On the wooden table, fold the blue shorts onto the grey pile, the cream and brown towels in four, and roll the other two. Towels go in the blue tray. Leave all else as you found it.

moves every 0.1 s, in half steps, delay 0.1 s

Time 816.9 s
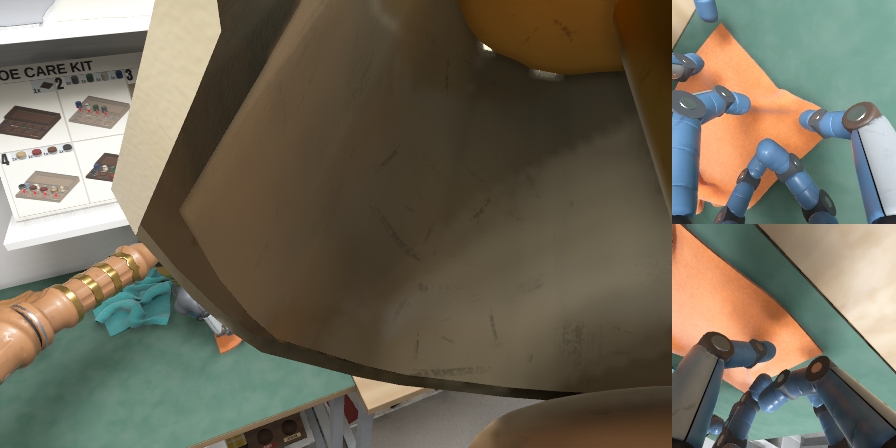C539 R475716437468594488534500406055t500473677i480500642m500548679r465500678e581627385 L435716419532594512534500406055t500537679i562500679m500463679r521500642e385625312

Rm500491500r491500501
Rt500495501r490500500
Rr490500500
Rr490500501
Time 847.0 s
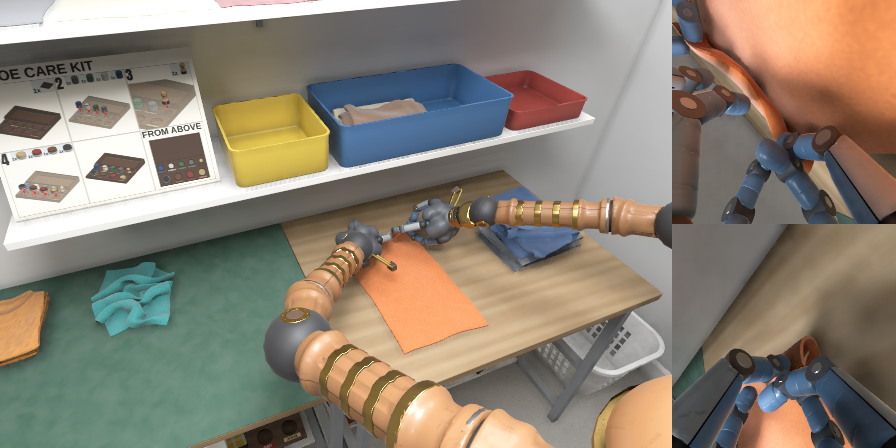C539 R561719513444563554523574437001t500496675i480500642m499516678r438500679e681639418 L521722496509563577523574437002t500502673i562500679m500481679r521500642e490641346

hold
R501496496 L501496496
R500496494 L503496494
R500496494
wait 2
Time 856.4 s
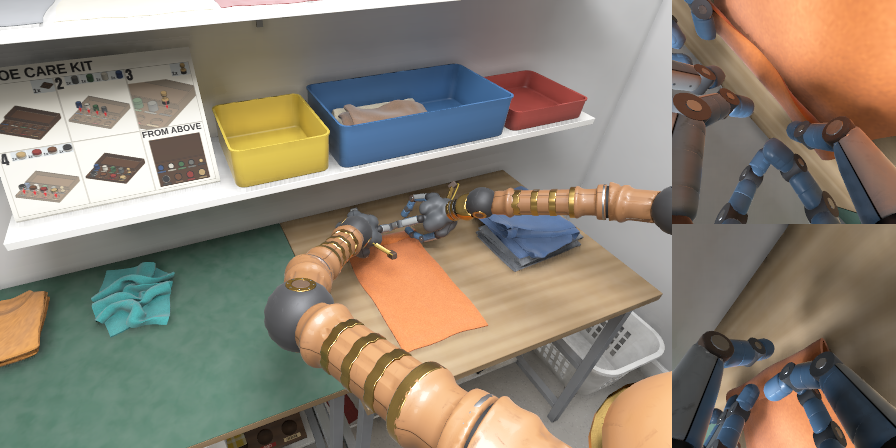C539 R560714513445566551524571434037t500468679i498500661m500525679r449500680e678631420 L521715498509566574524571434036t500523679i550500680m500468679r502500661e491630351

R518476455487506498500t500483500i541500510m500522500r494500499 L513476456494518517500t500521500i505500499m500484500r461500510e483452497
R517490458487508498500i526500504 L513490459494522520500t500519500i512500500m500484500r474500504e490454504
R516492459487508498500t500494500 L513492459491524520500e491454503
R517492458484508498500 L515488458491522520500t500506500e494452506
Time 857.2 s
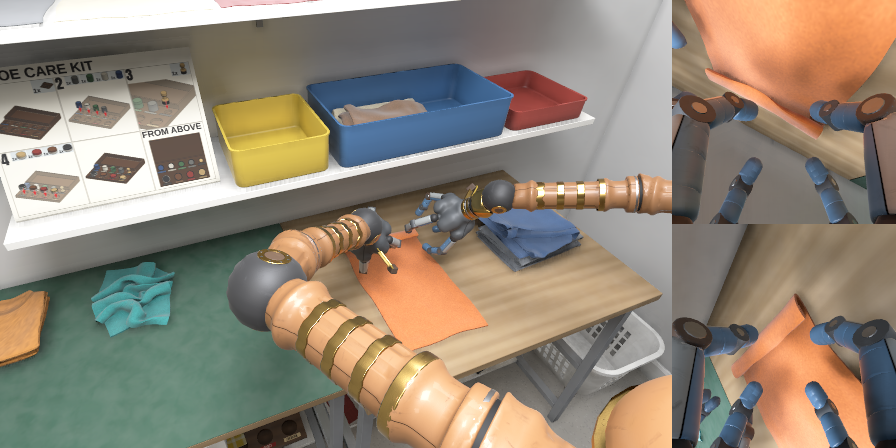C539 R568707495452576545516558420084t500448679i552500679m500551679r448500679e693625421 L526707479510576565484565426085t500552679i552500679m500448679r448500679e481611346

R517490461484508498500 L515488458491522520500e504454507
R515492463484508496500 L513492462491524517500e508452511
R513494465486510494500e490492504 L512494466490526515500e514454514
R512496466486512494500e489486506 L512496466489526514500e517462514
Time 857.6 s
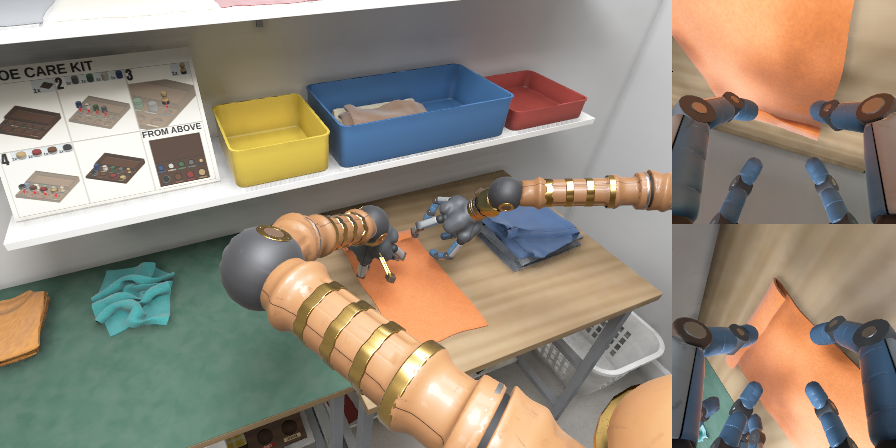C539 R572706487456581539511548413084t500448679i552500679m500552679r448500679e697623420 L528706471510581558462557427085t500552679i552500679m500448679r448500679e480600346

R513496468486512494500 L512496466489526514500e514470514
R512496466484512496500 L512494466489528514500e511472509
R512496466483512494500 L512494466489528514500
R512496466485512493500 L512496466489526514500
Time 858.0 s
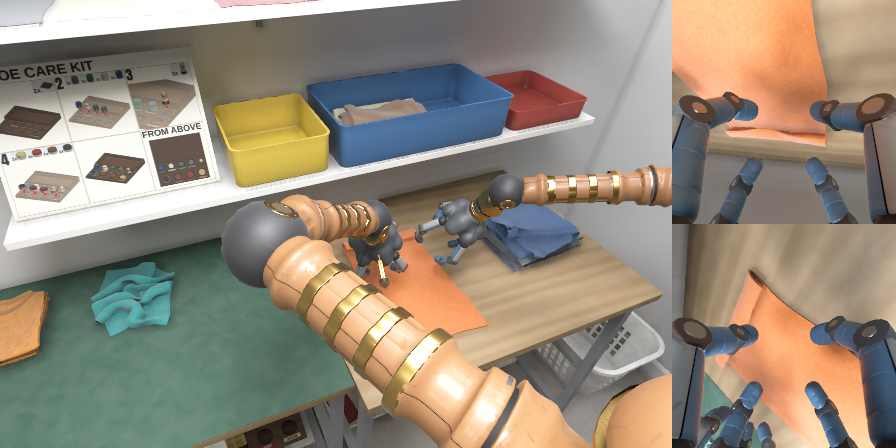C539 R575706479463587534504538407084t500448679i552500679m500552679r448500679e697620421 L531705463512586549441546434085t500552679i552500679m500448679r448500679e482591348

R512492469486512494500 L512494466489526514500
R512496469486512494500 L512496466489526514500
R512496469486512494500 L512496466490526515500
R510496468486512494500 L513496468490526515500e514492514
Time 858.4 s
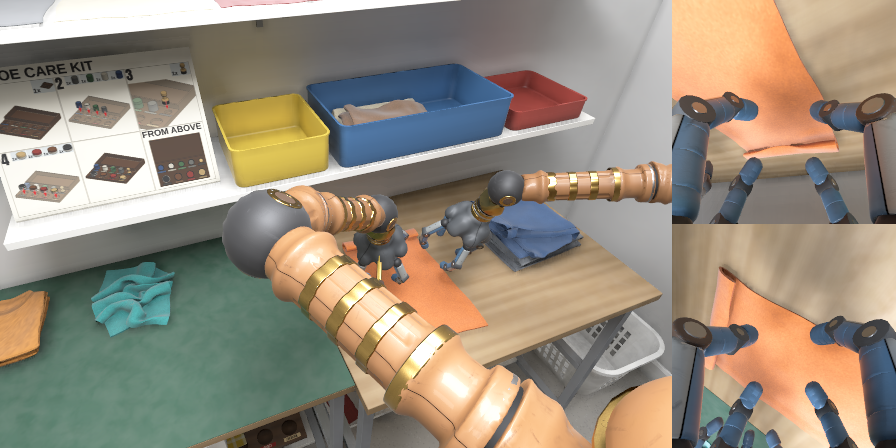C539 R578705472470591527496527404084t500448679i552500679m500552679r448500679e697619421 L533705456511591539424534444085t500552679i552500679m500448679r448500679e483587348

R512494466485512493500 L513496468489526514500e517486514
R513496468483512494500 L510496468489526514500e514490511
R512498469486512494500 L510498468489526514500
R507500468487512493500 L515500469489528511500
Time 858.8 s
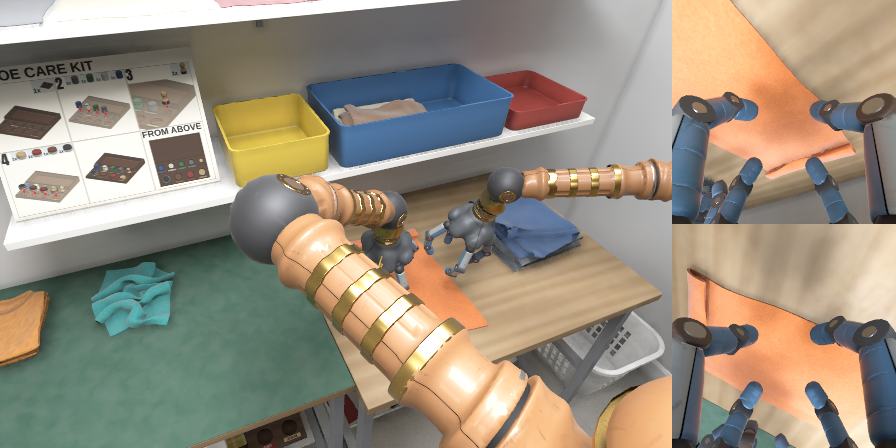C539 R581705465476595519487516402084t500448679i552500679m500552679r448500679e696617422 L536704448508595530411520459085t500552679i552500679m500448679r448500679e485583349

R505506465489510491500 L517506469487530507500
R505510465489510491500e476500504 L517510469489530506500
R505510465489510491500e476498504 L517510469490530504500
R505508465490512490500 L519508471489532503500
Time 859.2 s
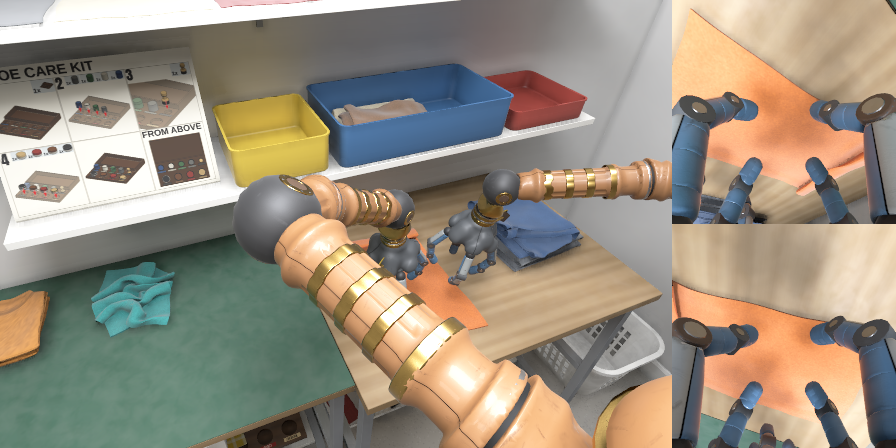C539 R582707457483598513480509402084t500448679i552500679m500552679r448500679e694617422 L539706442508598520403512480085t500552679i552500679m500448679r448500679e486584350

R506510463489512489500 L519508471487532504500
R505510465487510490500 L517510469489530506500e515518519
R505510465489510491500 L519510471490530504500e514510514
R506510466489510491500 L519510471490530504500
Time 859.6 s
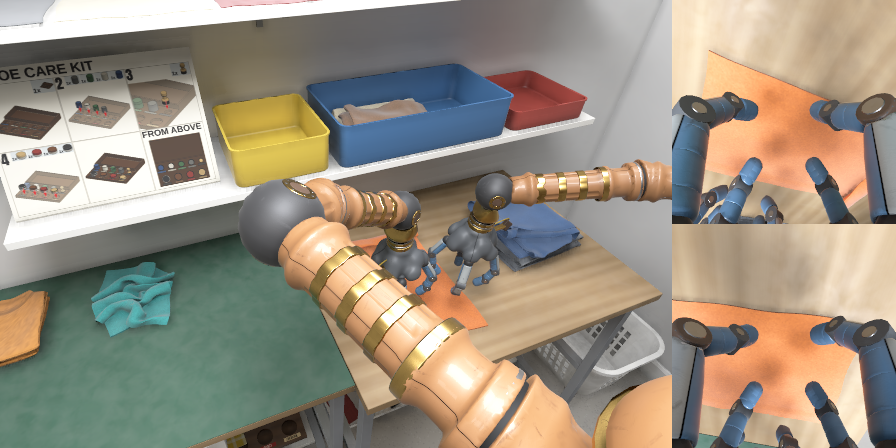C539 R583709450491599505472503404084t500448679i552500679m500552679r448500679e690617423 L543709435509599509400509503085t500552679i552500679m500448679r448500679e487586352

R505508465489512491500 L517510469489530506500
R503508466490512490500 L517508469487532504500
R503510466490510490500 L519510471487532504500
R506510466489510491500e477506500 L519510471489530506500e525510520
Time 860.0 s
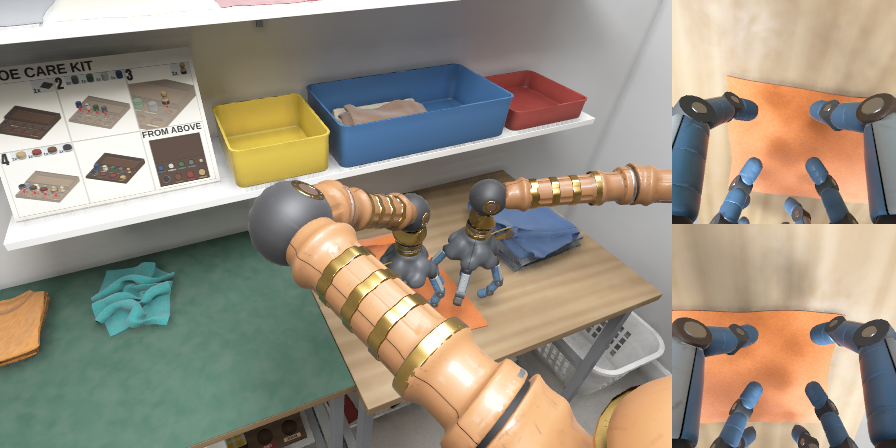C539 R585712442498600498463497407084t500448679i552500679m500552679r448500679e687619423 L547711428507600498404507527085t500552679i552500679m500448679r448500679e489588354

R506508469489510491500 L517508472490528504500
R503504480494506494500 L512504483494518503500
L504500493
hold
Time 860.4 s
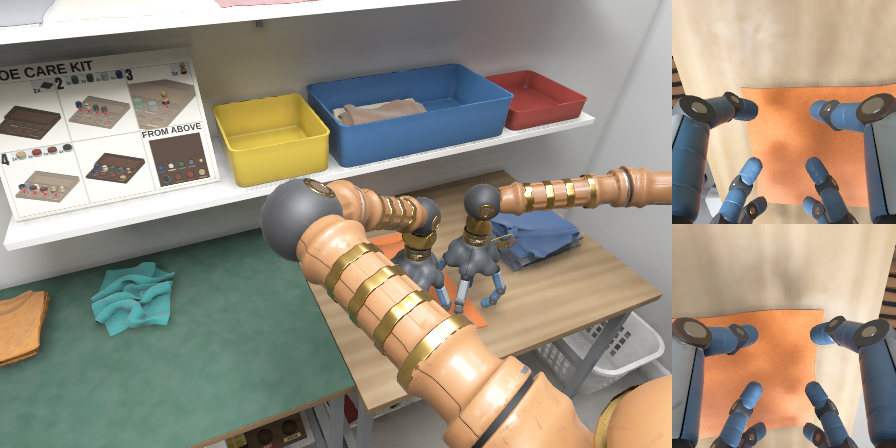C539 R586713437503600492458494410084t500448679i552500679m500552679r448500679e684620423 L550713423503600492410506543085t500552679i552500679m500448679r448500679e492589357

L500498497
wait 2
L500500500
R500500500 L499500501
hold
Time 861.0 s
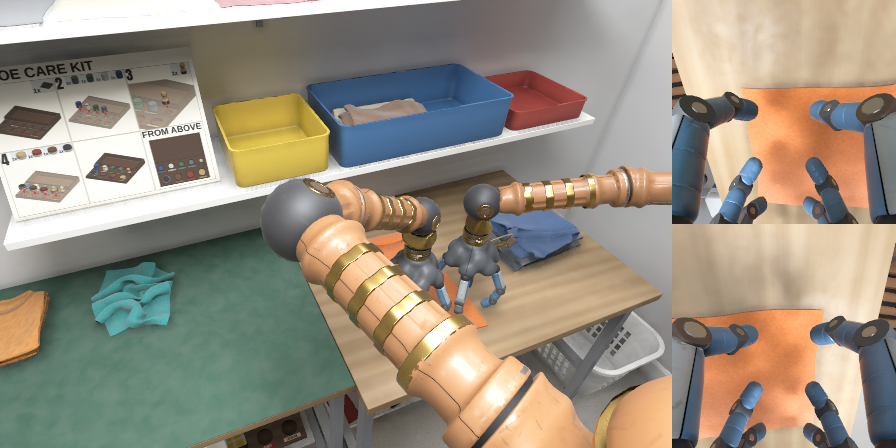C539 R586713437503600492458494410084t500448679i552500679m500552679r448500679e684620423 L550713423503600492410506542085t500552679i552500679m500448679r448500679e492589357

hold
hold
R501518499 L500520497
R501540499 L500542497
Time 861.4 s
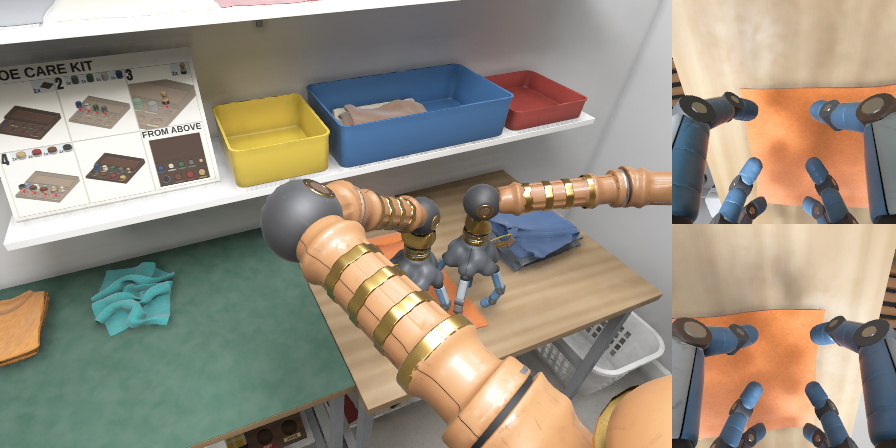C539 R585714437503600492458494410084t500448679i552500679m500552679r448500679e683620423 L550714424503600492410506542085t500552679i552500679m500448679r448500679e492590357

R501550499 L501550499e511536511
R500544500 L501544499
R500526497 L501526499
hold
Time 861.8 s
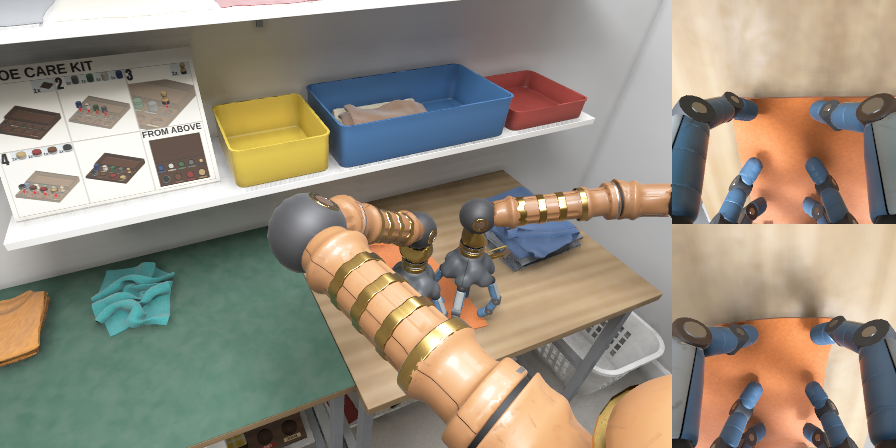C539 R586724437503600492458494410084t500448679i552500679m500552679r448500679e682626422 L550724424503600491410507542085t500552679i552500679m500448679r448500679e494596359

hold
hold
R501500499
L501500499
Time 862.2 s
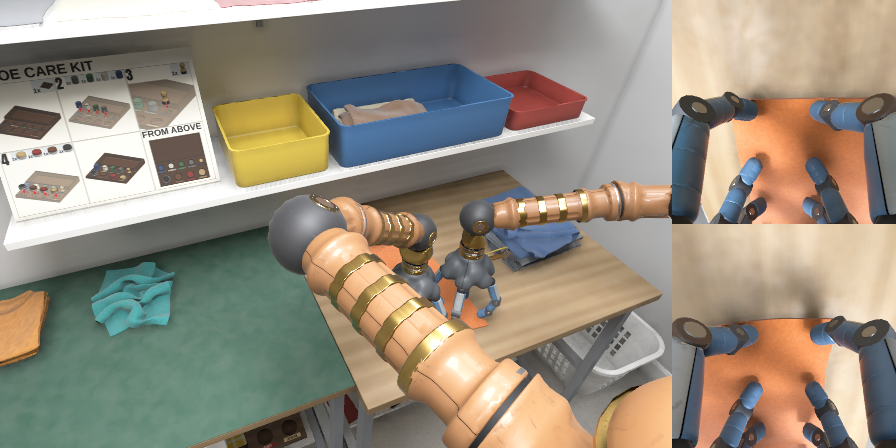C539 R586724437503600492458494410084t500448679i552500679m500552679r448500679e682626421 L550724424503600492410506542085t500552679i552500679m500448679r448500679e494597359

L501502499
R500500497 L500500497
hold
hold
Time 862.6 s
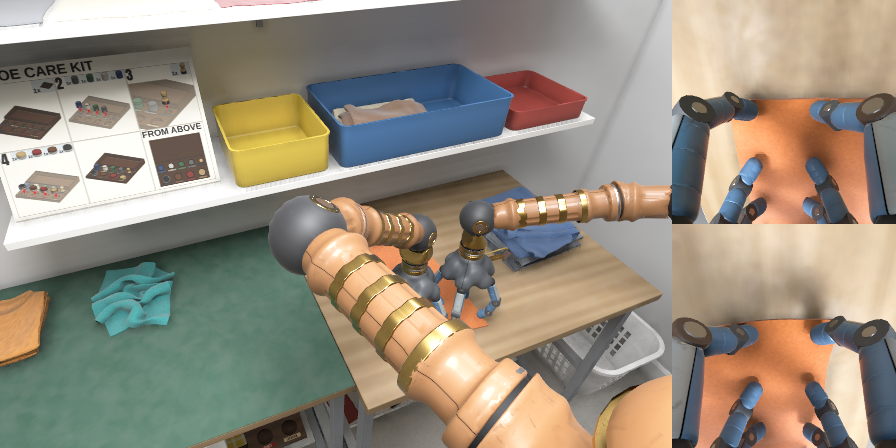C539 R586725437503600492458494410084t500448679i552500679m500552679r448500679e682626421 L549725424503600492410506542085t500552679i552500679m500448679r448500679e494597359

L501500499
R501500499
hold
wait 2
R501502499 L500502497
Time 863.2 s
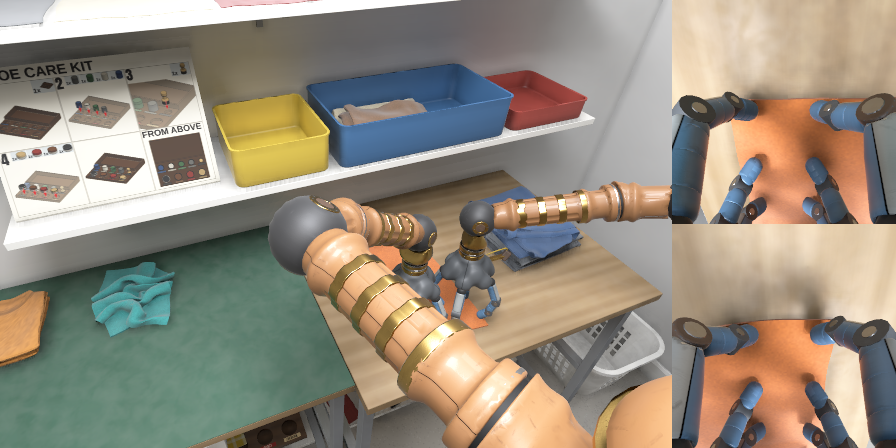C539 R586725437503600492458494410084t500448679i552500679m500552679r448500679e682627421 L550725424503600492410506542085t500552679i552500679m500448679r448500679e494597359

hold
hold
Rt500499500
Rr499499500
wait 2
R500502497 L501502499
R500504497
Rt500499500
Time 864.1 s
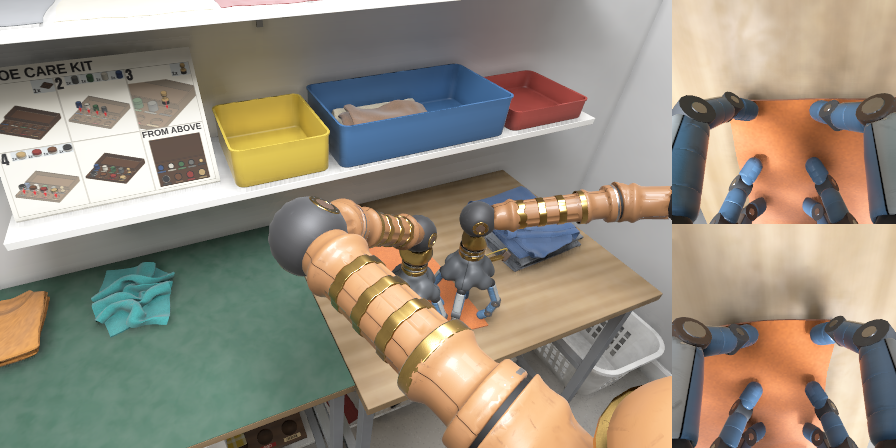C539 R586726437503600492458494410084t500448679i552500679m500552679r448500678e682627421 L550725424503600492410506542085t500552679i552500679m500448679r448500679e494598359

Lr499500500
hold
Rr499499501
Rt500499501 L500502497r499500500
hold
L501504499
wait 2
R506502483e500500500 L506504483t500501500
R512502469e508500500 L510504468
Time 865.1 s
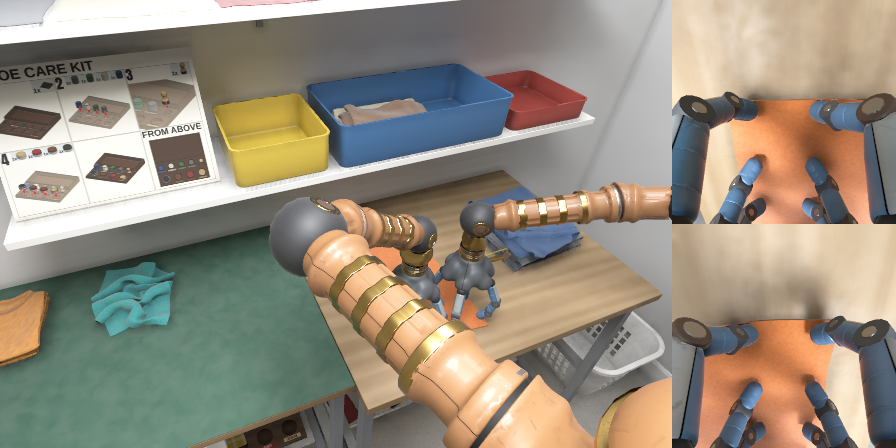C539 R586725437503600493458495410084t500448679i552500679m500552679r448500679e682627421 L550726424503600492410506542084t500552679i552500679m500448679r448500678e494598359

R513502462e510504499 L513502459
R515502461e511506497 L515502461
R515504461e509506497 L513504462
R513504462 L513504462
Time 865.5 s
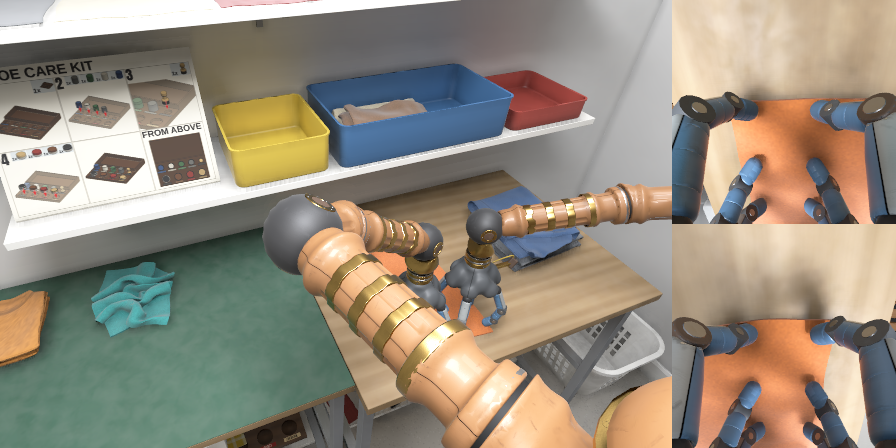C539 R588725430503600493458495409085t500447679i552500679m500552679r447499679e686626421 L552726417503600493410506542085t500553679i552500679m500448679r447501679e492596358

R513502462r500501500 L513502462r500499501
R515502461t500501500r501502500 L513502462e500500500
R513504462 L513504462e500500500
R515502463 L515504461
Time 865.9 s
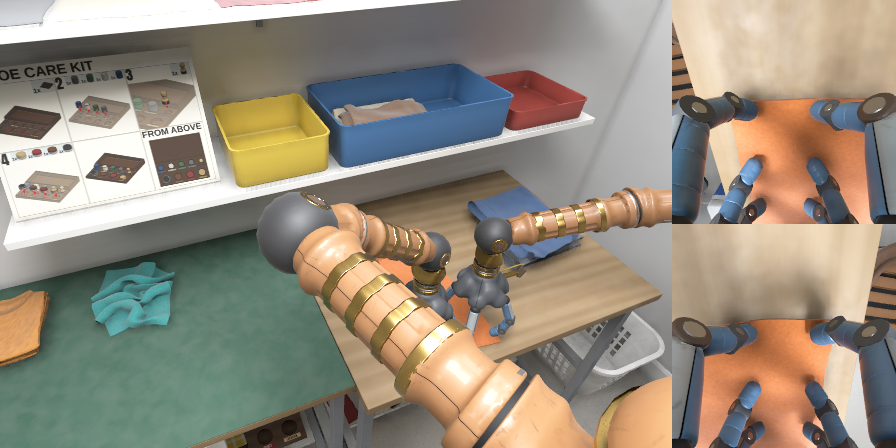C539 R591725422503600493458495409085t500447679i552500679m500552679r447499679e689627421 L555726409503600493410506542085t500553679i552500679m500448679r447501679e491593357

R515502461t500501499 L512504461t500499500r501498500
R513504462 L512504461e500502500
R513502462 L515504461e501498501
R515502461r501502500 L515504461e500504500
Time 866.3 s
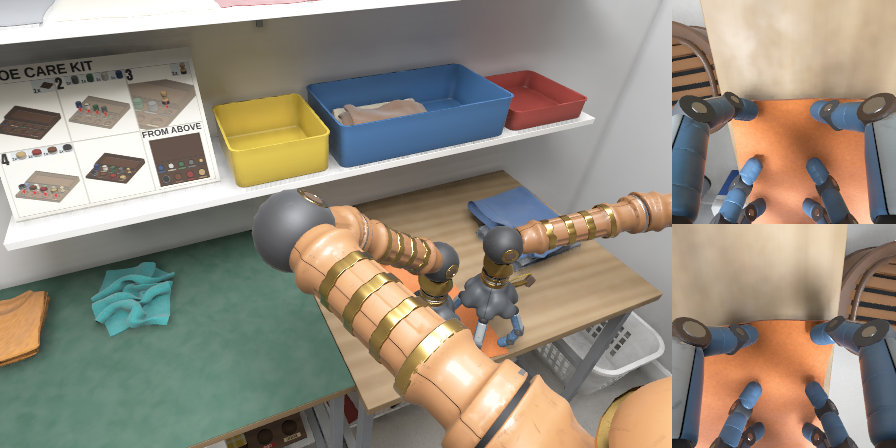C539 R594726415503600493458495410084t500448678i552500679m500552679r448500679e692627420 L557726402503600493410506542085t500552679i552500679m500448679r447500679e490592356

R513502462 L513502462e500504500
R513502462 L513502462t500500501e500504500
R513502462t500500501 L513504462e501504501
R512502461 L513502462
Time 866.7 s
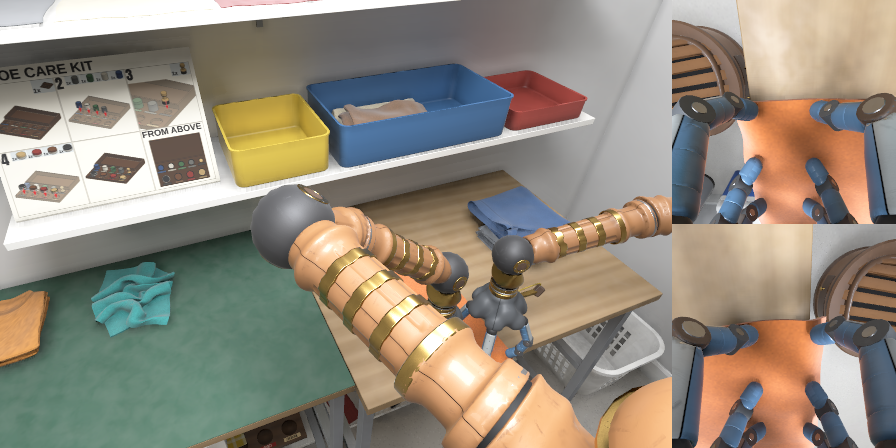C539 R596726407503600493458495410083t500448678i552500679m500552679r448501679e695628420 L560726394503600493410506542085t500552679i552500679m500448679r448500679e490590355

R512502461r500500501e504502499 L515504461
R512502463e504504499 L513504462r501499501
R509502477t500499500e501504499 L507504476
R504502490
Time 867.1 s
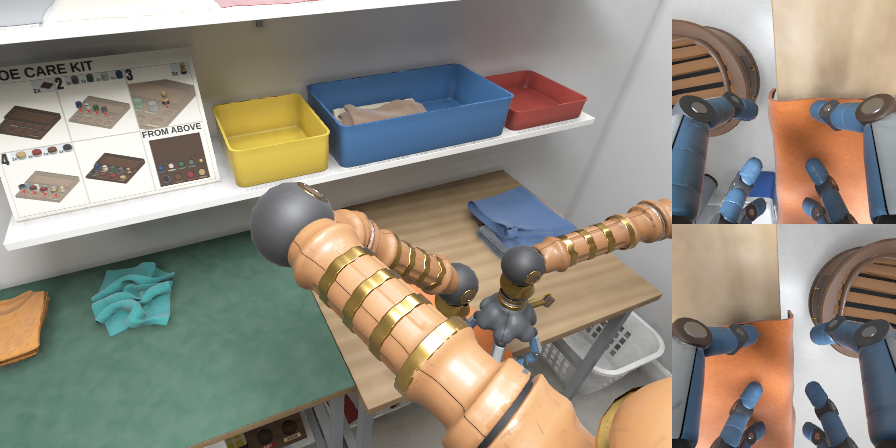C539 R599725400503600493458495410084t500448679i552500679m500552679r448500679e697628419 L563725386503600493410505542085t500552679i552500679m500448679r448500679e489589355

hold
L501504496
Rr500501500 Lt500500499
Lr500500499
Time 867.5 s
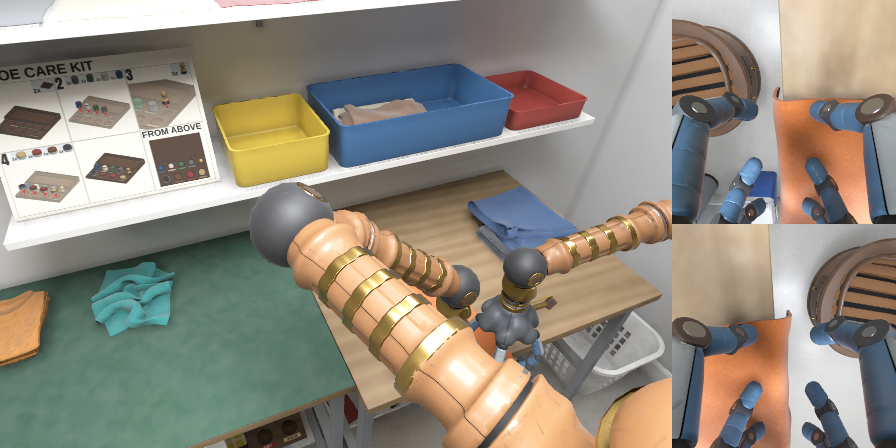C539 R599725399503600493458495409084t500448679i552500679m500552679r448500679e697628419 L563725386503600493410506542085t500552679i552500679m500448679r448499679e489589355

hold
Rr500501500
hold
Lr500500501
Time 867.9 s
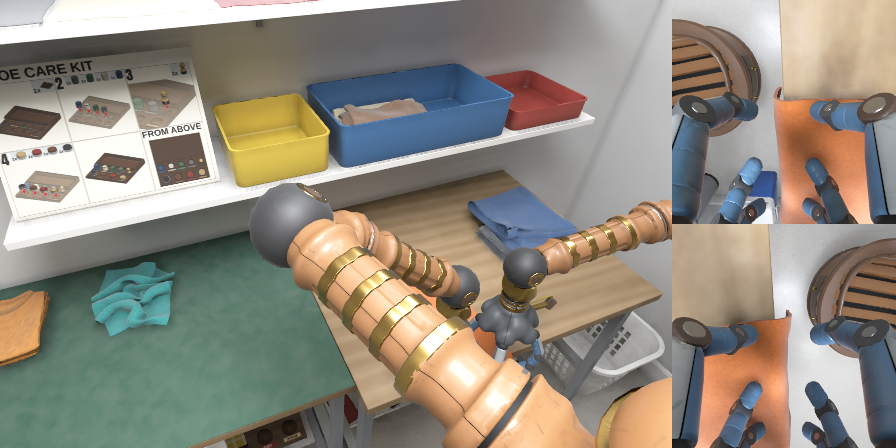C539 R599725399503600493458495410084t500448679i552500679m500552679r448500679e697628419 L563726386503600493410506542085t500552678i552500679m500448679r448500678e489589355

hold
Lt500500501
hold
hold
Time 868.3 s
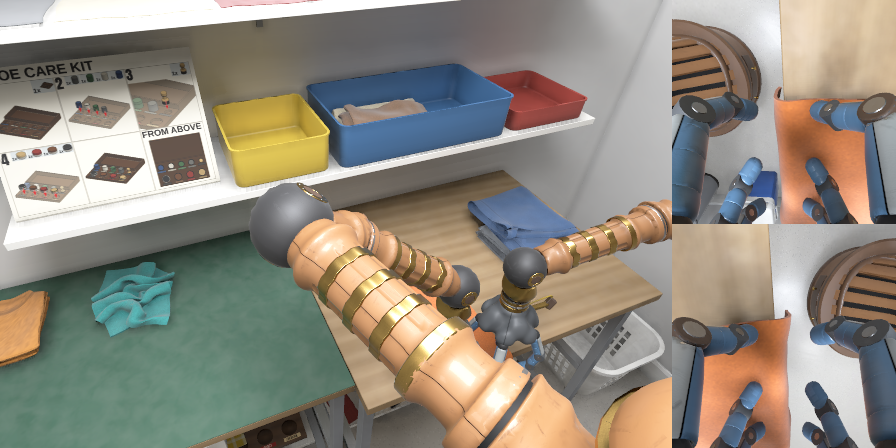C539 R599725399503600493458495409084t500448679i552500679m500552679r448500679e697628419 L563726386503600493410506542085t500552678i552500679m500448679r448500679e489589355

hold
Rr500500499
hold
hold
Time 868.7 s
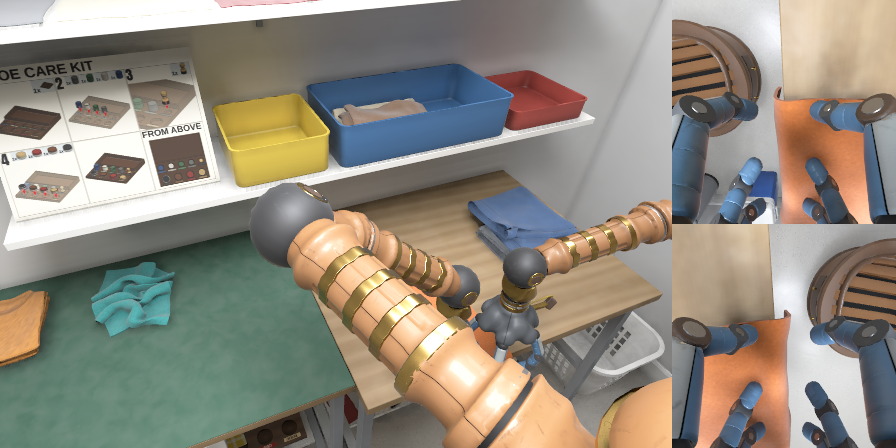C539 R599725399503600493458495409084t500448679i552500679m500552679r448500679e697628419 L563725386503600493410506543085t500552679i552500679m500448679r448500679e489589355

hold
Rr500500501
hold
R500496500 L499498499
R496472510 L497472508
R491454525 L491452525
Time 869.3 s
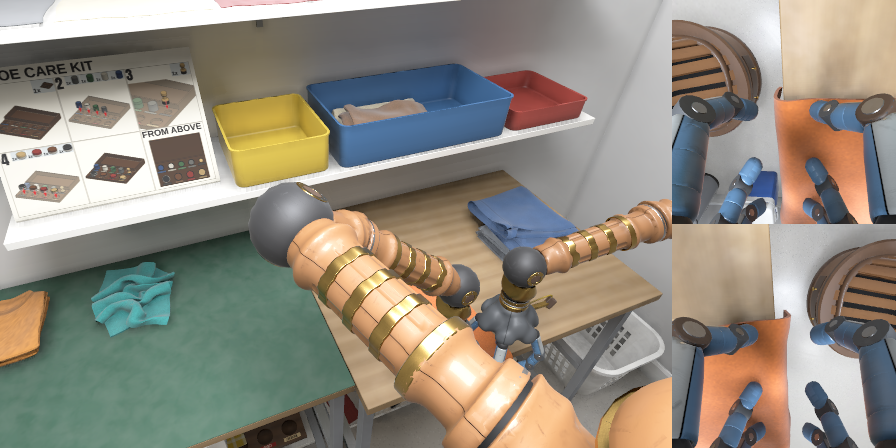C539 R599725399503600492458494409084t500448679i552500679m500552679r448500679e697628419 L563725386503600492410506542085t500552679i552500679m500448679r448500679e489589355

R485464545 L482462545e500484497
R478484561 L478484561500500500500e504502504
R474492568 L477494568e510510510
R474492568501500501500 L477494570501500501500
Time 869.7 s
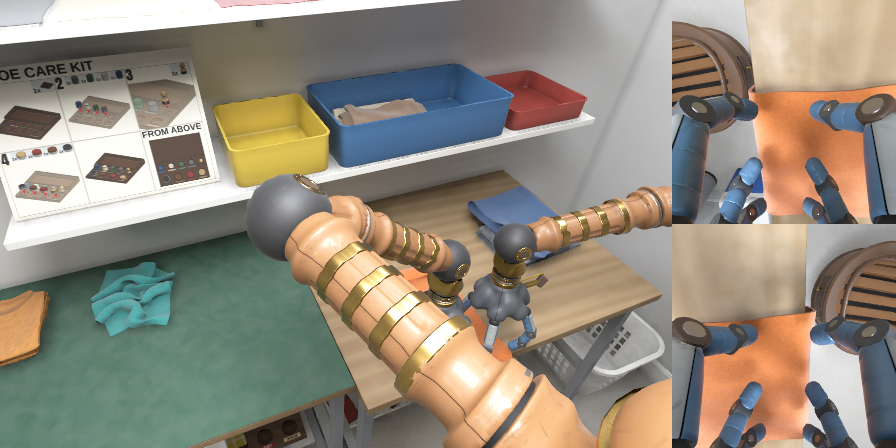C539 R595718411503600492458494410084t500448679i552500679m500552679r448500679e695624421 L559718397503600492410506542085t500552679i552500679m500448679r448500679e489585354

R477492568e474490505 L477492568
R477492568504500501500 L477492565
R475492566 L477492568504500501500
R477494568504502501500 L477492568e513520513
